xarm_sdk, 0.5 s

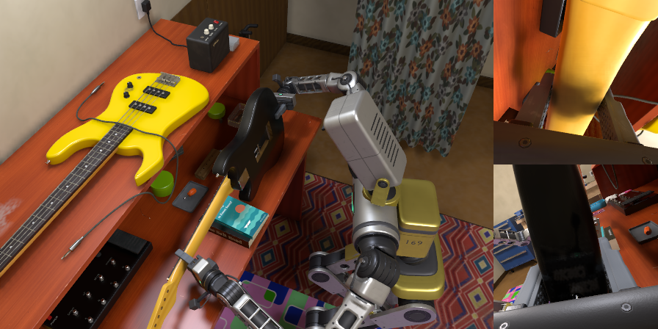R 406 -443 179, 29 95 7, 94 -27 -21, 45. L 604 173 117, 81 -56 -18, 22 0 98, 45. Base. Camera 264 916 1368, 12 -67 -73, -99 -15 -3
right.set_servo_cartesian([406.0, -443.1, 179.0, -71.3, -77.1, -35.1])
right.set_gripper_position(348)
left.set_servo_cartesian([604.3, 173.3, 116.6, 100.6, 7.2, 56.7])
left.set_gripper_position(350)
base.move(0.0, 0.0, 0.0)

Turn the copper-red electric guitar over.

right.set_servo_cartesian([403.7, -441.6, 168.6, -79.8, -59.4, -29.4])
right.set_gripper_position(270)
left.set_servo_cartesian([602.4, 174.1, 126.6, 118.0, 10.7, 57.6])
left.set_gripper_position(272)
base.move(0.1, -0.2, 0.0)
